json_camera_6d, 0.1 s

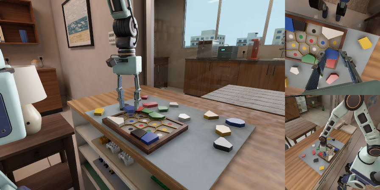R -54 35 591, 2 96 28, -95 -7 32, 51. Base. Camera 271, -2 -96 -29
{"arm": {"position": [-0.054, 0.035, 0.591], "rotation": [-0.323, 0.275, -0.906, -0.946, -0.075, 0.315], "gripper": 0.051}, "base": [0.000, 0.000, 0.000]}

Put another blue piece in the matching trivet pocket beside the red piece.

{"arm": {"position": [-0.054, 0.035, 0.592], "rotation": [-0.325, 0.275, -0.905, -0.945, -0.075, 0.317], "gripper": 0.042}, "base": [0.000, 0.000, 0.000]}
